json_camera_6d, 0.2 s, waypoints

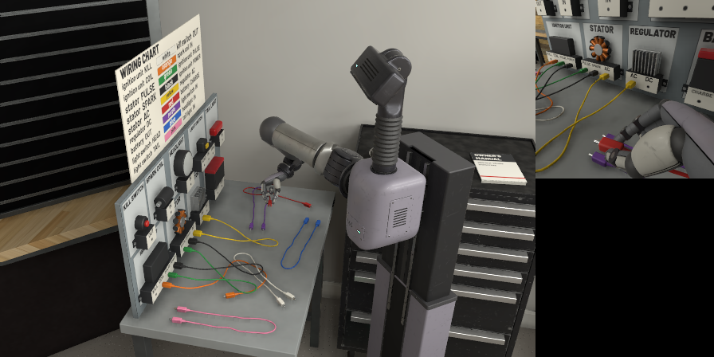R 7 79 1969, -3 95 -30, -100 -2 4, 1, tips 13 29 104, 13 49 105, 6 37 53, -8 36 47. Base. Camera 1122, -1 -87 -49
{"arm": {"position": [0.007, 0.079, 1.969], "rotation": [-0.036, -0.301, -0.953, -0.999, -0.016, 0.043], "gripper": 0.001, "thumb": [0.013, 0.029, 0.104], "index": [0.013, 0.049, 0.105], "middle": [0.006, 0.037, 0.053], "ring": [-0.008, 0.036, 0.047]}, "base": [0.000, 0.000, 0.000]}

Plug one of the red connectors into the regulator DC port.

{"arm": {"position": [-0.031, 0.083, 1.963], "rotation": [-0.315, -0.342, -0.885, -0.886, -0.227, 0.403], "gripper": 0.000, "thumb": [0.015, 0.048, 0.096], "index": [0.017, 0.029, 0.096], "middle": [0.006, 0.037, 0.053], "ring": [-0.008, 0.036, 0.047]}, "base": [0.000, 0.000, 0.000]}
